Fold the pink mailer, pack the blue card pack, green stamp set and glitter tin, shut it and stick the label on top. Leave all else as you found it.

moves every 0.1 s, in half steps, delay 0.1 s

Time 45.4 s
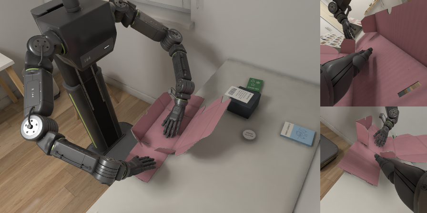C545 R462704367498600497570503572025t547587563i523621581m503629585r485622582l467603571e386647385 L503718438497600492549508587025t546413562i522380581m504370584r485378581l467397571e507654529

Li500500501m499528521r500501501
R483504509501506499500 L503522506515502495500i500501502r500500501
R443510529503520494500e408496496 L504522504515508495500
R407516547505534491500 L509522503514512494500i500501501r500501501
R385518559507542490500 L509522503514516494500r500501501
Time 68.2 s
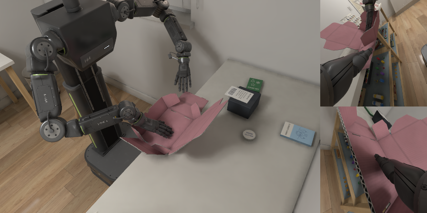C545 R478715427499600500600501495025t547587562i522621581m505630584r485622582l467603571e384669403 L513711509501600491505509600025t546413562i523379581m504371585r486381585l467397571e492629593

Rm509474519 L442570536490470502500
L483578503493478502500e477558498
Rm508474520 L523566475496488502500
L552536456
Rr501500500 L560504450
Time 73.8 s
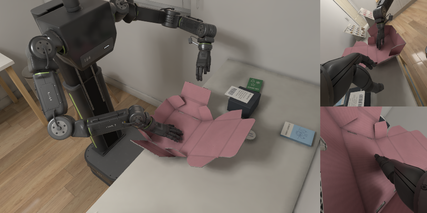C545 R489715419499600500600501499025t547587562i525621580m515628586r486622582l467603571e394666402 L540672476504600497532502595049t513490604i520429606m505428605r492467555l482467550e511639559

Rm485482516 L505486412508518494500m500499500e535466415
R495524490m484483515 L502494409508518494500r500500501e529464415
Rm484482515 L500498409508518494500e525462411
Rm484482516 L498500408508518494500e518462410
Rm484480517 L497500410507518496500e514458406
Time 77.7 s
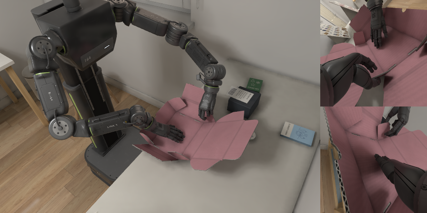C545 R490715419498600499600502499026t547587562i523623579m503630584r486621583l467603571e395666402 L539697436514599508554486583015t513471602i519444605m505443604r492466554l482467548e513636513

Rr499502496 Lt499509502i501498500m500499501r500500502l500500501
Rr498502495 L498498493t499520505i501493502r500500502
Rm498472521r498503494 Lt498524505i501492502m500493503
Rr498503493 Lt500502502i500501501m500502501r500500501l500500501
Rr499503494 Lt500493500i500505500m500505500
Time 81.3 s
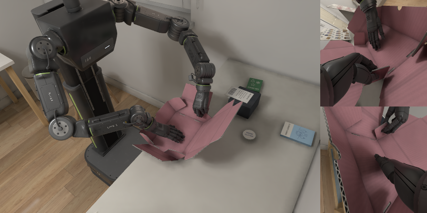C545 R490716419498600499600502499025t547587562i522620581m504630584r485622582l467603571e394666402 L534698438526596499552487585000t513465604i521456605m506455605r491465547l482465543e516636525

L478510515491500486500
Rm496471521 L481512515491500486500
L479514513492500488500
L481516512493500490500
Rm496472521 L485516510496500493500
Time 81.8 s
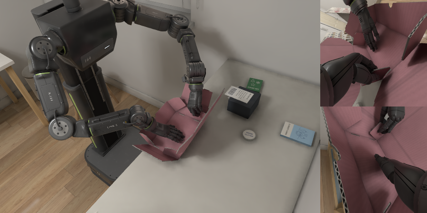C545 R490715419498600499600501499025t547587562i522620582m504629585r485622582l467603571e394666402 L530700440537593491550488586000t513466604i521456605m506456604r491465547l482465543e516637533

L489516509
L492518506
Rm496472521 L493520504
L496520504
L497518503t506465478i495515492m498516490r500499500
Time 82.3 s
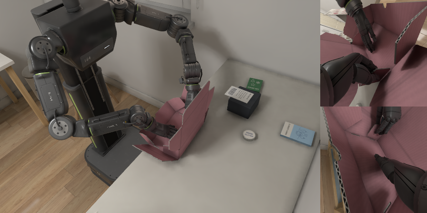C545 R490715419498600499600502498025t547587562i522620582m504630584r485622582l467603571e395666402 L528702441538592490550489586000t513466604i521457604m505456604r491465547l482465543e515638535

hold
hold
hold
R506508497500502511500
R517490497502502507500 Lm498515492
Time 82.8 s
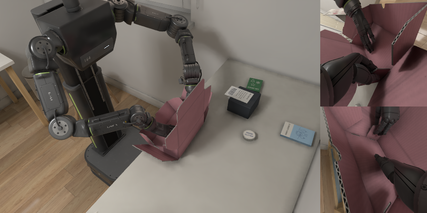C545 R490715419498600499600502499024t547587562i522620582m503629585r485622582l467603571e395666402 L528702442538592490550489586000t513466604i520457605m505456603r491464547l482465543e515639535

R520460496502498504500m497473520
R508434497503494503500m497476516
R485422510503488500500m498487508
R462424533503486497500m501511493
R438448557503484494500m503521486
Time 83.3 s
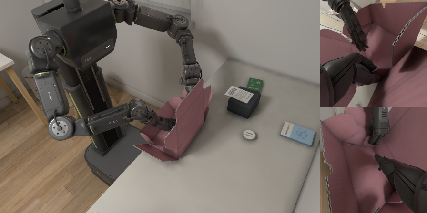C545 R490702421501600500600499505013t547587562i522620582m500606604r485622582l467603571e395663399 L528703441538592490550488586000t513466604i520457605m506456604r491464547l482465543e515639535

R424472576503482494500m503522483
R417490587503482494500e439506498
R415496588503482494500m501506493
R415496588503482494500m501503497
R415500588503482494500
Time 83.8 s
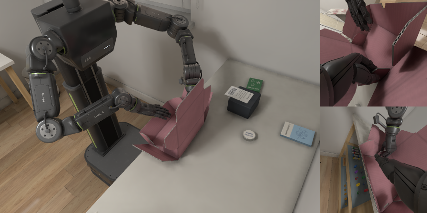C545 R473698439506600501598494518024t547587562i522620582m503628586r485622582l467603571e382664399 L528703441538592490550488586000t513466604i520457605m506456604r491464547l482465543e515638535

R421516585503482491500
R432538579503482491500
R457570561501482493500
R484592540503482494500
R510576515501486496500
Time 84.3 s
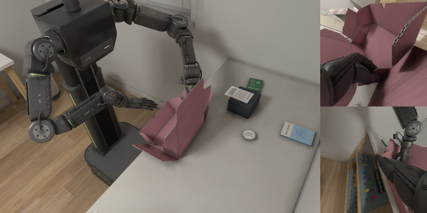C545 R461708454512599504594488531025t547587562i522620582m504629586r485622582l467603571e371669404 L528703441538592490550488586000t513466604i520457605m506456604r491464547l482465543e515639535

R527542495501492496500 L501510501500500500500
R535506483 L501510501498500496500
R537486477 L500510503496500493500
R536480476 L500510503492500488500
R537482475 L499510504488498481500
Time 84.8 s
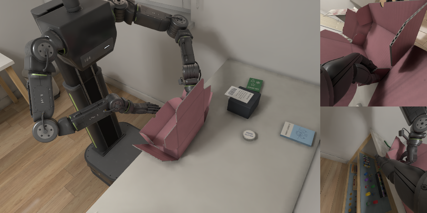C545 R468711451513599505593486534025t547587562i522620582m504629586r485622582l467603571e376668403 L528703441542590487550489586000t513466604i520457605m506456604r491464547l482465543e515639536

R539488473 L499512504486498476500
R539494473l499500500 L499512504483498474500
R529498478 L496512504482500472500
R518500487 L496514504479500470500
R510500495 L495514506478500465500
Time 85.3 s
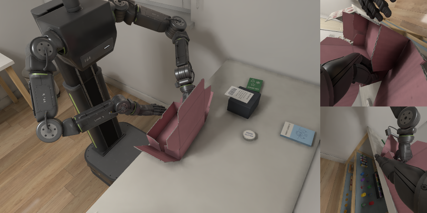C545 R475710446513599505593486534025t547587562i522620582m504629586r485622582l468603572e382667401 L528703441559577476547492588000t512466604i520457604m506456604r491464547l482465543e512645542

R506502497l497500499 L496514504476500464500
L496512504478500465500
Rl497501499 L497510503480500468500t507464477
R501500499 L497508503482500472500
R501500499 L497506503485500475500
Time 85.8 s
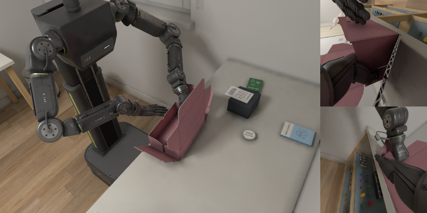C545 R476710446514599504593486534025t547587562i522620582m504629586r485622582l466603572e382667401 L528703441575556464546495589000t512466604i520457604m506456605r491464547l482465543e503657549

Rl498499500 L496504502485500475500
R501500501l498498501 L496502502486500476500
Rl498499500
R500500500l498501498 L499504501494500489500
Rl499502498
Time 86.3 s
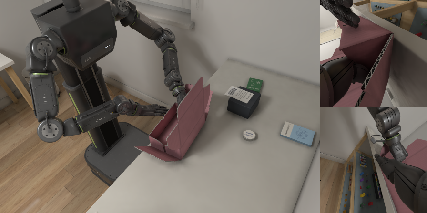C545 R476710446514599504593486534025t547587562i522620582m504629586r485622582l466602572e382667401 L528702441581545461545497589000t513466604i520457604m506456605r491464547l482465543e497663551

Rl499502498
hold
R494496497 L499506501
R467486480499496504500 Lt507464477i496514493
R438474458497494509500
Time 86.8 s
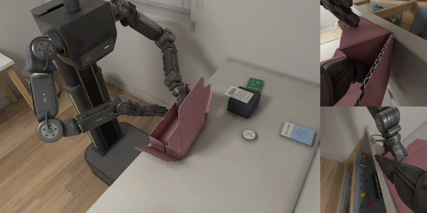C545 R474709444513599504593486535025t547587562i522620582m504629586r485622582l465604571e381666400 L528702441580545461545497589000t513466604i520457604m506456605r491464547l482465543e498663551

R425464431493490516500l501500500
R429460409491486519500
R435458396490484523500 Li499516492m498516490
R441458393490484523500
R442456392490484523500
